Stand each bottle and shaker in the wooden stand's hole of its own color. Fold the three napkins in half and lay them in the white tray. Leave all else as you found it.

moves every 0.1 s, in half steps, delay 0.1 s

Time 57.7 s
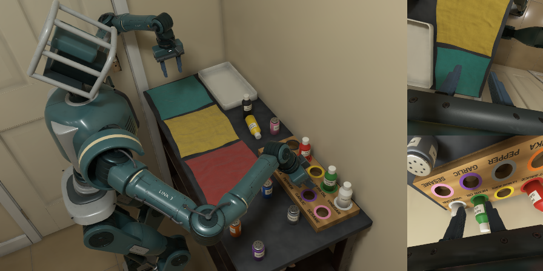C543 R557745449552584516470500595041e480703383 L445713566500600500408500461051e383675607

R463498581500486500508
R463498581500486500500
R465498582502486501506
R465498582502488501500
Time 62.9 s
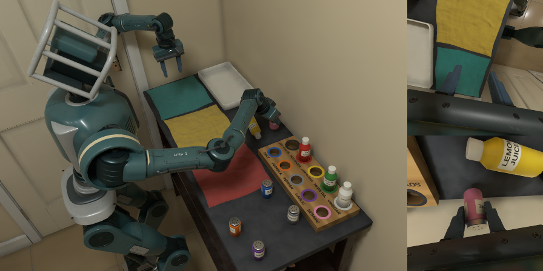C543 R542754534542584535436500577035e487709448 L445713566500600500408500461051e383675607

R494474470e508502462
R492474454500504500500
R492478442500506500500
R496484437500508500500
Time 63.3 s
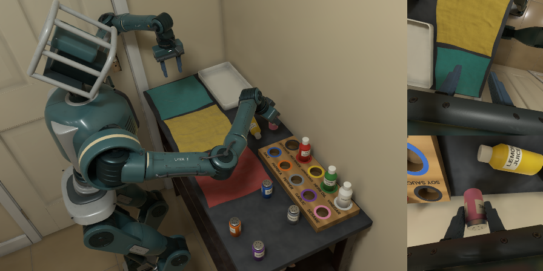C543 R541748526543584534438500578035e490709439 L445713566500600500408500461051e383675607

R498490434499510502500
R501492426499510502500
R503494418500512500500
R508496415500514500500
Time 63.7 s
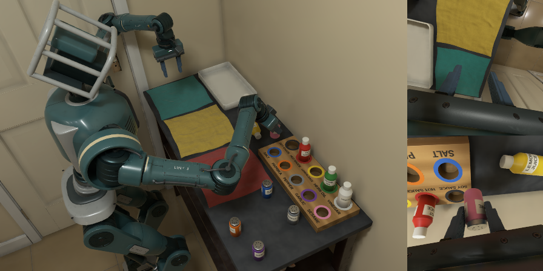C543 R540746510545584531444500583035e491709425 L445713566500600500408500461051e383675607

R513496415500514500500
R519498417500514500500
R524500415500514500500
R529500416500516500500
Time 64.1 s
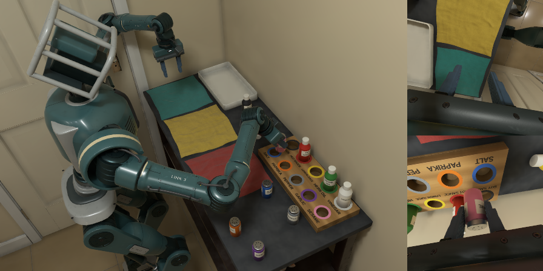C543 R543746494548584526452500588035e490708409 L445713566500600500408500461051e383675607

R532498418500516500500
R532500418500514500500
R532500418497514501500
R530500417497514501500
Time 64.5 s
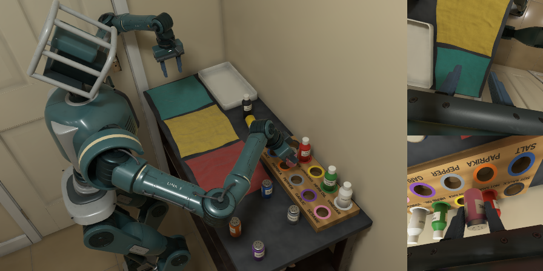C543 R550746473551584520464500593035e486706398 L445713566500600500408500461051e383675607

R530500417500514500500
R531502420500512500500
R529502423500512500500
R528502428500510500500
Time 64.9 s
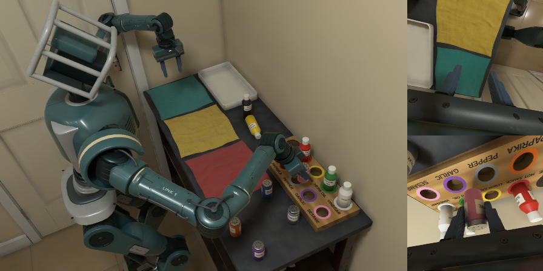C543 R557746455552584514473500596035e483705389 L445713566500600500408500461051e383675607

R527502434500508500500
R524504442498506499500
R524504449498504499500
R522506455500504500500
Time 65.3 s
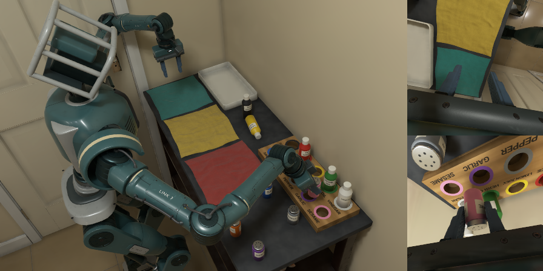C543 R563747441553584511479500598035e480703383 L445713566500600500408500461051e383675607

R519506460
R516508468500502500500
R511512476
R508516484
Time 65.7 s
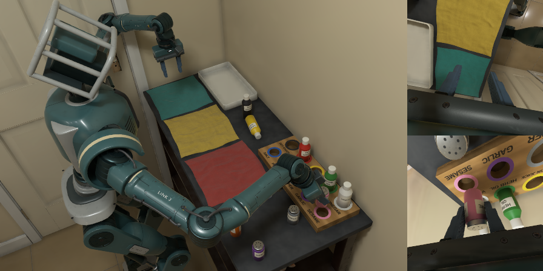C543 R567748433553584511481500598035e479703381 L445713566500600500408500461051e383675607

R505518489
R502516494
R501512496
R501506498
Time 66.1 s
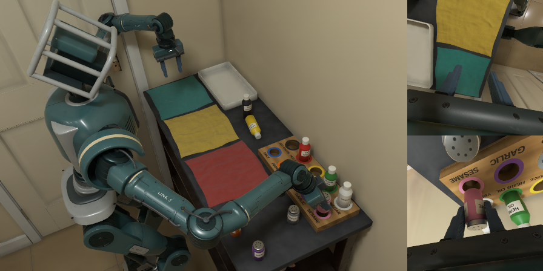C543 R568752430553584510481500598035e478704381 L445713566500600500408500461051e383675607

hold
R500500500
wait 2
R499504502
R497508501
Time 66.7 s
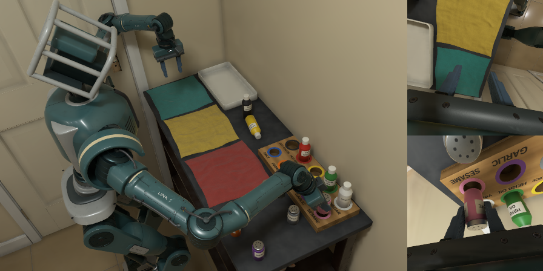C543 R568753430553584510481500598035e478704381 L445713566500600500408500461051e383675607

R497510501
R500512500
R500516500
R500516500
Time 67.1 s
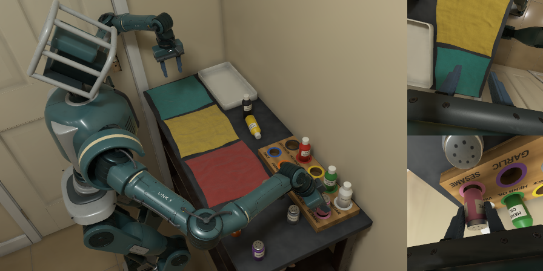C543 R568755430553584510481500598035e478705381 L445713566500600500408500461051e383675607

R500516500
R500516500
R500516500
R500514500
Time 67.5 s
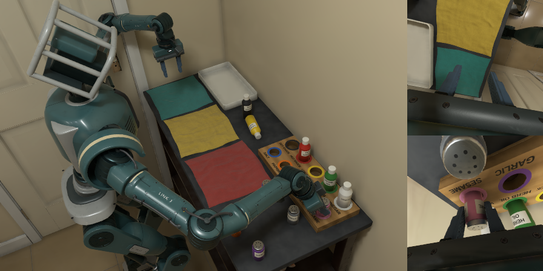C543 R568759430553584510481500598035e478706382 L445713566500600500408500461051e383675607

R498514499
R498512499
hold
hold
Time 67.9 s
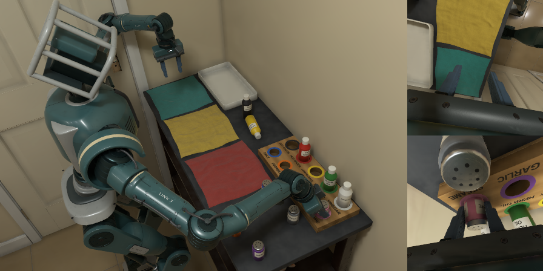C543 R568762430553584510481500598035e478707382 L445713566500600500408500461051e383675607

hold
R500500500500500500521
hold
hold
hold
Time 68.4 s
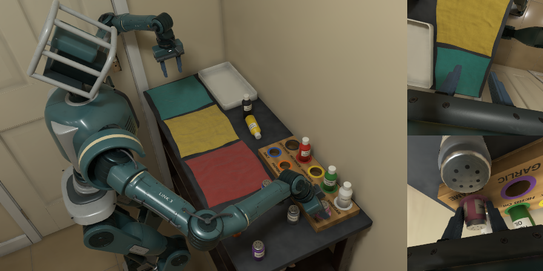C543 R568762430553584510481500598046e478707382 L445713566500600500408500461051e383675607

hold
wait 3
R498492499
R494480498
R488468497
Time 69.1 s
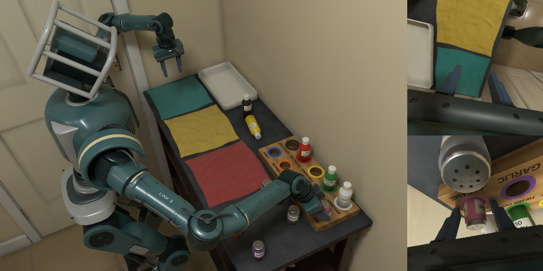C543 R568761430553584510481500598056e478707382 L445713566500600500408500461051e383675607

R485462497
R485456497
R486454500
R486458507502502501500
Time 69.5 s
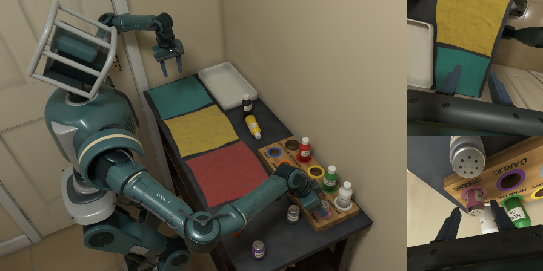C543 R565753429553584510481500598056e476704378 L445713566500600500408500461051e383675607

R485462516504506505503
R484460528508510510500
R478460541509514515503
R473464552511518519500
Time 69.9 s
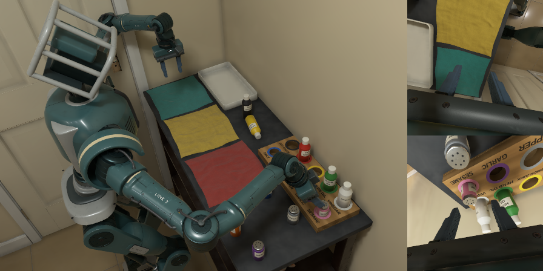C543 R561744433551586511485496599059e477701378 L445713566500600500408500461051e383675607

R472468558513522520500
R471472560515522522500
R469478561515522524504
R471486562515524524500
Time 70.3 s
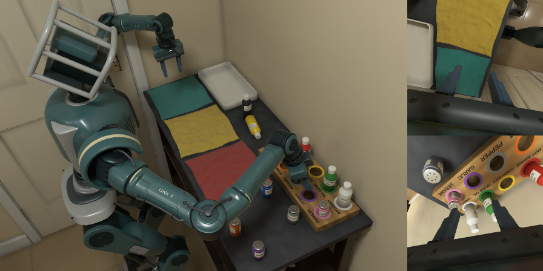C543 R555736445539591513502486599061e482700385 L445713566500600500408500461051e383675607

R472492561516524523500
R474498557516522523500
R475502556513522523500
R475502556513524523500
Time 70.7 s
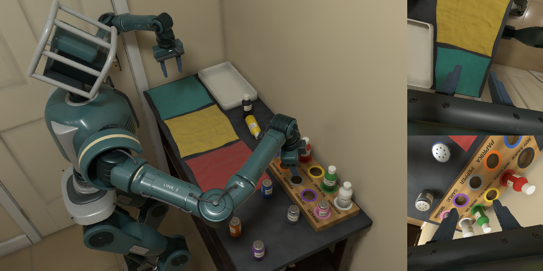C543 R548734458524595518523476594065e486701394 L445713566500600500408500461051e383675607

R475502556516524523503
R478502552516522523500
R479504551516522523500
R479504553516522523500
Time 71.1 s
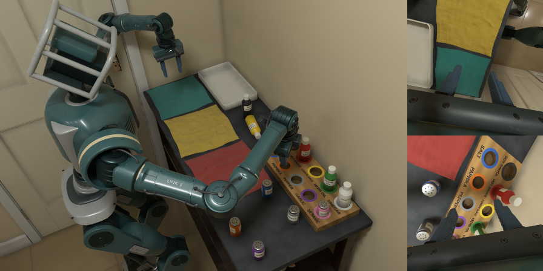C543 R543735470511596526544472585068e489702402 L445713566500600500408500461051e383675607

R479504553513524523500
R478504552513524523500
R479504553516522523500
R480504556516522523500
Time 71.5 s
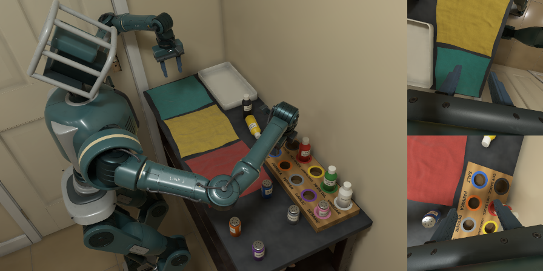C543 R538735482499593536563472572068e490705408 L445713566500600500408500461051e383675607

R479504558515524522500
R477506561515524522500
R476506566516522523500
R476508570516522523500e496528536
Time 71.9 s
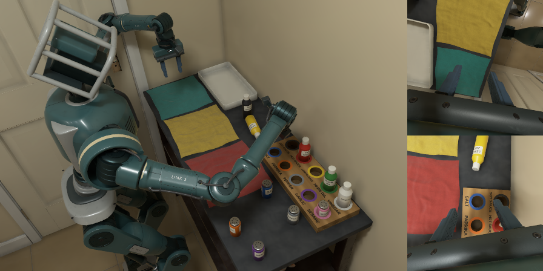C543 R534736495491587548579477556068e490708414 L445713566500600500408500461051e383675607

R474510576515524522500
R475516579515524522500
R476524580515522522500
R478532581515520522500
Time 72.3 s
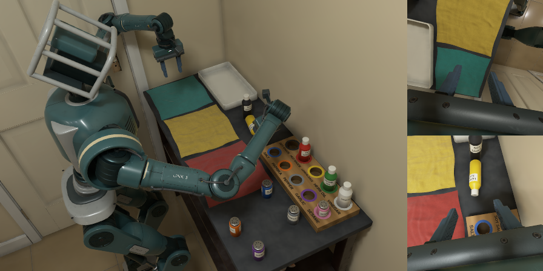C543 R528739512486579560591487539068e489714422 L445713566500600500408500461051e383675607

R477536578514520519500
R480538571510516514500
R484542561507512512500
R486546551
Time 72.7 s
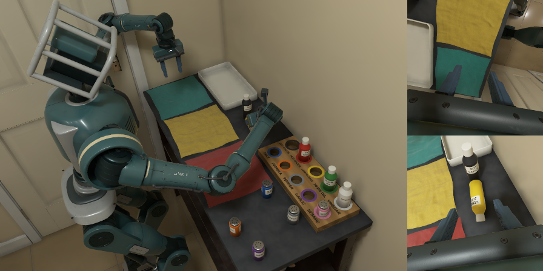C543 R523746529484570569597497525068e486720432 L445713566500600500408500461051e383675607

R490548541502502501500
R492550531
R493552522500500500497
R496546514500500500497
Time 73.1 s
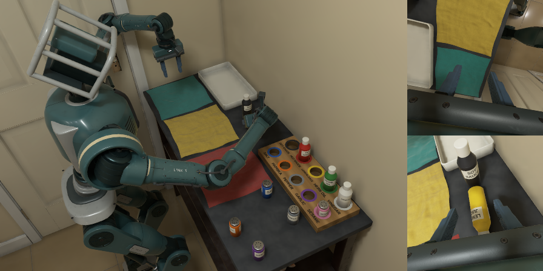C543 R521757539484568571598500522068e483724440 L445713566500600500408500461051e383675607

R497540508
R498534503
R499528502500500500496
R500520500
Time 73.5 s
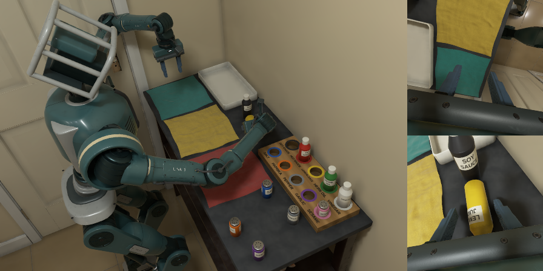C543 R520766541484568571598500522066e481726444 L445713566500600500408500461051e383675607

R500512500
hold
R500502500
hold
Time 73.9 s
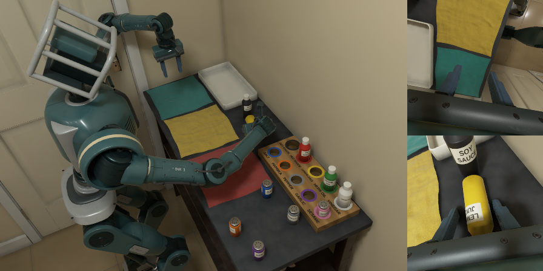C543 R520769541484568571598500522064e480727445 L445713566501600500408500461051e383675607

hold
R500502500500500500493
hold
R500502500500500500493
R497502501499500502493
R497502501499500502493
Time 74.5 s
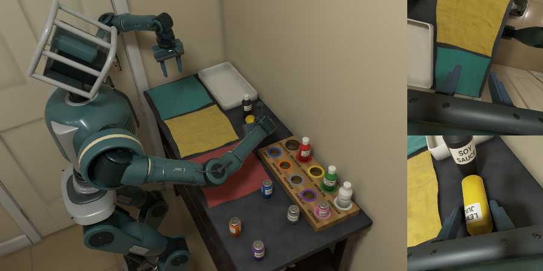C543 R521769541485568572598499522054e480727445 L445713566500600500408500461051e383675607

R497502501499500502493
R497502501500500500493
R497502501500500500493
R497502501499500502493
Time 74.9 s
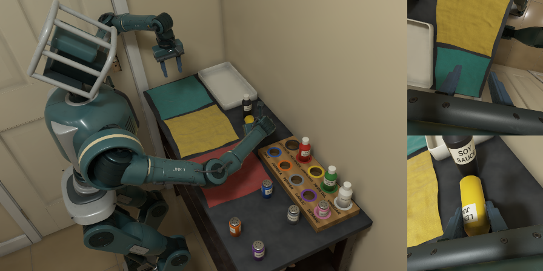C543 R521769541485568571598500521041e480727444 L445713566500600500408500461051e383675607

R500502500
hold
R500502500500498500493
hold
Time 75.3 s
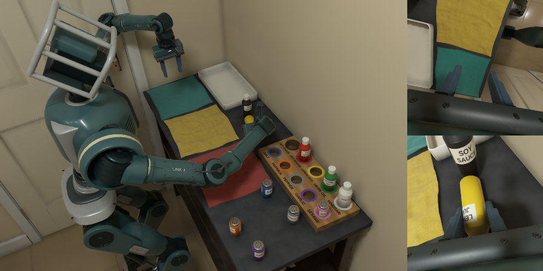C543 R521769541485568571598500521038e480727445 L445713566501600500408500461051e383675607

hold
R500494500
R500482500
R501466498
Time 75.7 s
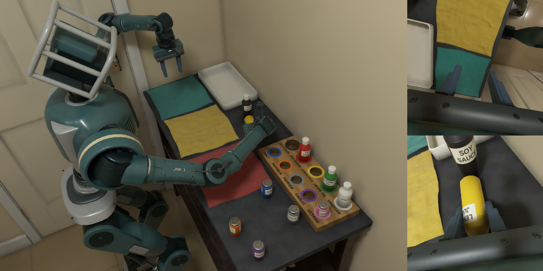C543 R520769541484568571598500522038e480727445 L445713566500600500408500461051e383675607

R503458495
R505450489
R507446486499498497500
R506450480496492492500
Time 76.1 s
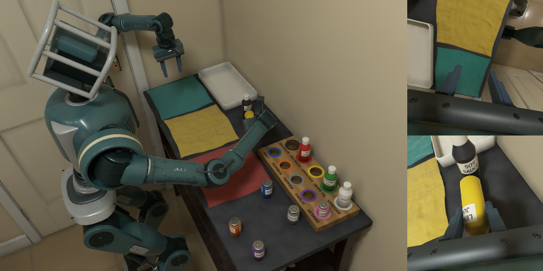C543 R521760540484568571598500522038e483724442 L445713566500600500408500461051e383675607

R504458476494488487500
R505466474492486483500
R504470472490484482500
R505472470489482481500
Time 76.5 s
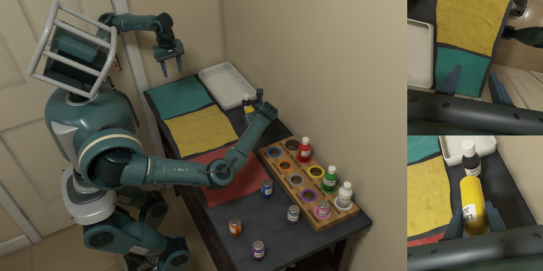C543 R522751534485573567595492530038e486720437 L445713566500600500408500461051e383675607

R509476465487480477500
R511480464488478475500e509484487
R512486463487478477500
R511490464487478477500
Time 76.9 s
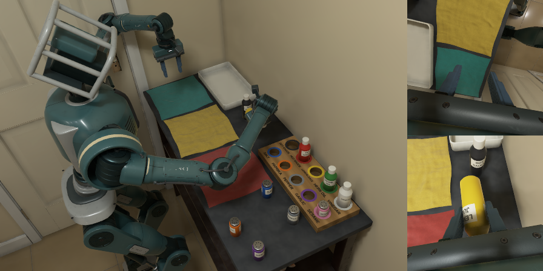C543 R523746528489580558588481543038e489715434 L445713566500600500408500461051e383675607

R512490463488480475500
R512490463488480475500
R514490464488478478500
R516492465487478477500
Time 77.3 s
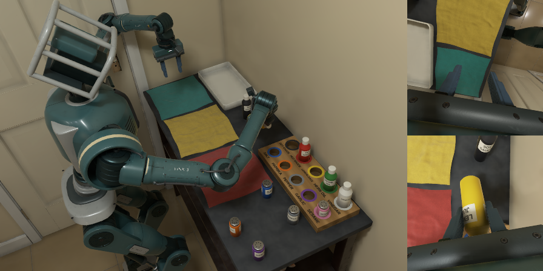C543 R526744519498588548574469560038e490711429 L445713566500600500408500461051e383675607

R516492465487480477500
R513492466487480477500
R514492464487478477500
R517492463488478475500
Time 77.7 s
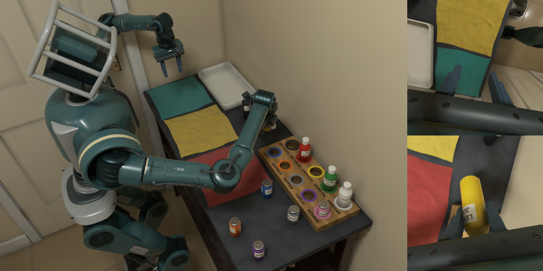C543 R529742512506592540559465573038e491708425 L445713566500600500408500461051e383675607

R517494463488480475500
R515496462487480477500
R517496463487480477500
R517494463488478478500
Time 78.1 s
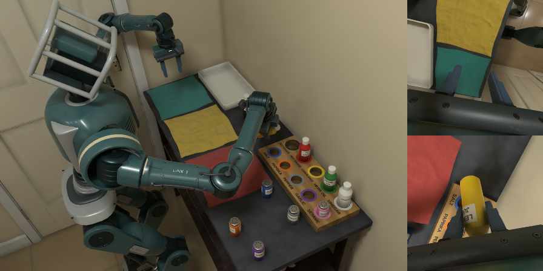C543 R533741502519593531536464586038e492705419 L445713566500600500408500461051e383675607

R518496462487478477500
R519496460488480475500
R519496460488480475500
R520498458487478477500
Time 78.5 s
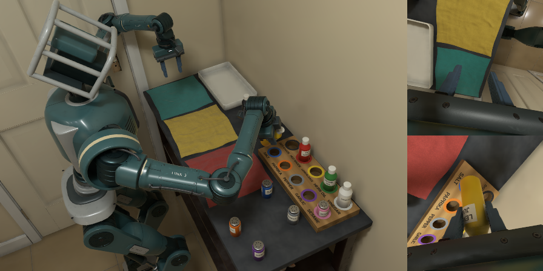C543 R537740494532591526515468594038e491703411 L445713566500600500408500461051e383675607

R522498455487478477500
R525498454488480475500
R525498454488480475500
R527500455488480478500
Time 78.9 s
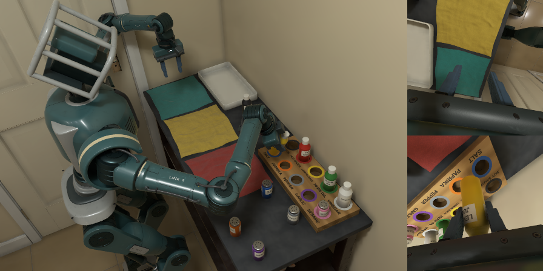C543 R542740484545586523494477597038e489702403 L445713566500600500408500461051e383675607

R527500458489482481500
R527500463490484482500
R526500467490486482500
R524500470491488485500
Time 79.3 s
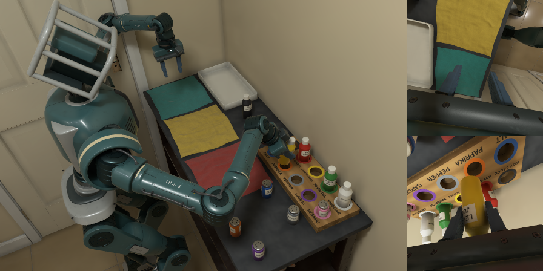C543 R548740475555580523478488597038e486701395 L445713566500600500408500461051e383675607

R524500475493488488500
R525502480495490490500
R524504485495492490500
R522506493496494492500
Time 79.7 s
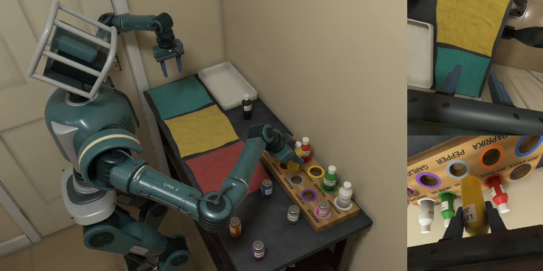C543 R554740469561576524468496595038e485701390 L445713566500600500408500461051e383675607

R522506495497496493500
R517504499
R512502500499498497500
hold
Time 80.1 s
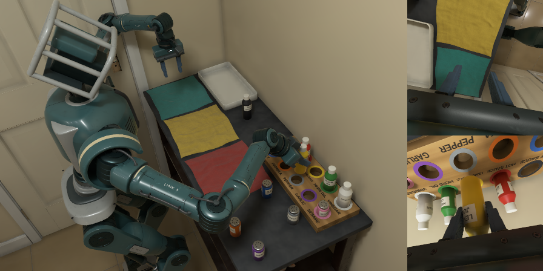C543 R558742468564573524465500594038e485702391 L445713566500600500408500461051e383675607

hold
R500500500
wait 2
R508500503
R517500507
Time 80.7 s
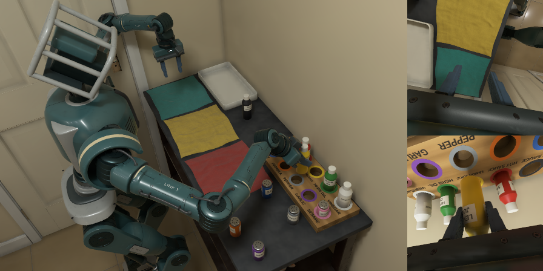C543 R559742468564573525464500593038e485702391 L445713566500600500408500461051e383675607

R527504510
R534506513
R537510512
R534512513
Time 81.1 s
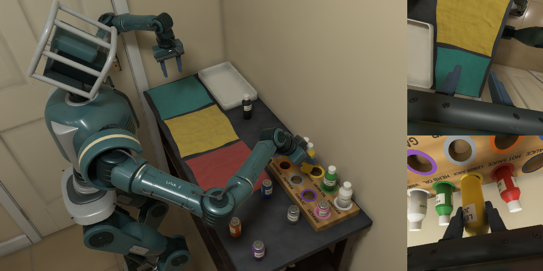C543 R565743470564573525464500593038e487702396 L445713566500600500408500461051e383675607

R530512513500500500500
R525512509
R517514507
R509516504
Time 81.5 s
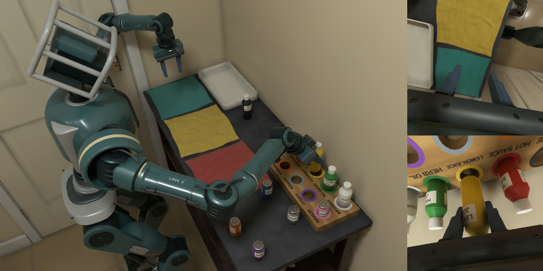C543 R572746473564573525464500593038e489704402 L445713566500600500408500461051e383675607

R506514502
R503512499
R500508500
hold
